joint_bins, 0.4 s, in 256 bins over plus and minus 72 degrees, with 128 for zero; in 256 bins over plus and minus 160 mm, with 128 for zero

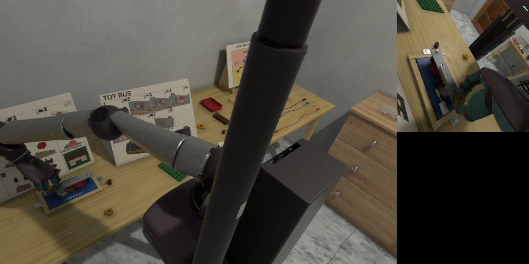R joints -20 94 61 28 121 -109 10, 542 284 833, 0 1 -100, -82 -58 -1, 17, tips 16 30 124, 24 61 125, 7 63 125, -10 41 58, -21 40 52. Torso joints 756. Base. Camera -186 386 1621, 53 -59 -61, -65 -74 14

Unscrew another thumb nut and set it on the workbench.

135 113 118 176 97 153 82 5 128 128 128 128 128 128 128 128 128 128 128 128 128 128 128 128 128 128 128
